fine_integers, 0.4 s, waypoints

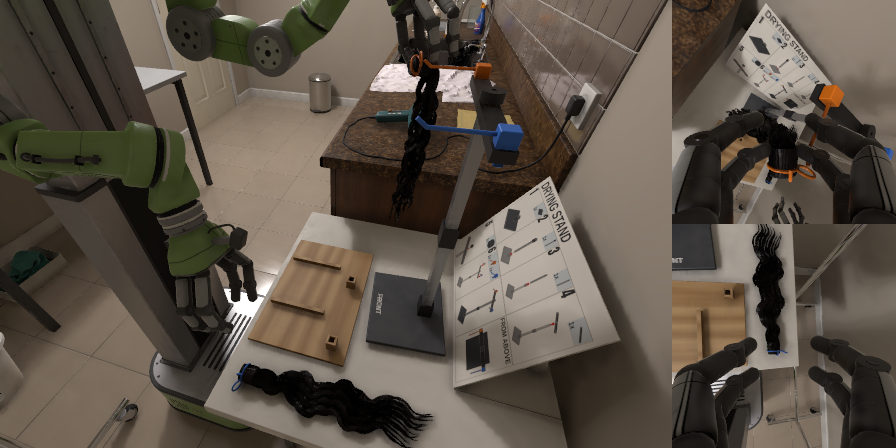R 332 -246 220, 35 -20 -92, -2 -98 21, 54, tips 18 -35 147, 18 35 147, -18 35 147, -18 -36 147. L 568 154 512, 48 -29 -83, 47 -71 52, 41, tips 19 29 147, 18 -29 147, -18 -21 146, -18 21 146. Base. Camera 574 -477 650, -21 73 -65, 96 28 0
33162,-24598,22001,28876,263,5226,5399,1844,-3479,14654,1842,3520,14672,-1842,3458,14671,-1842,-3556,14656,56783,15364,51175,25026,8385,5167,4143,1866,2863,14658,1842,-2879,14661,-1842,-2089,14552,-1842,2083,14558,0,0,0

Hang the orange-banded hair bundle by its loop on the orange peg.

33144,-24600,22002,28875,260,5242,5401,1848,-3472,14657,1842,3555,14651,-1842,3428,14680,-1842,-3525,14653,58915,15619,50353,24939,8601,5358,4169,1865,2863,14662,1842,-2928,14705,-1842,-301,13928,-1842,307,13934,4,5,0
